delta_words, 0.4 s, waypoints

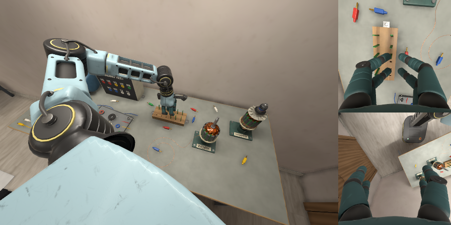R 436 59 -169, 0 100 0, -74 0 67, 112, tips 19 -66 131, 19 66 131, -19 66 131, -19 -66 131. L 6 536 397, 12 99 -3, -24 0 -97, 15, tips 19 15 131, 19 -16 132, -19 -15 131, -19 15 131. Base. Head 42 54. Camera 648, 0 81 59, 100 0 0

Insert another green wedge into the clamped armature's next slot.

R right 0 L left 17 down 25 away 18 cw 3 close 1t500499500i500500500m500500500r500499500 B500500500 E499500
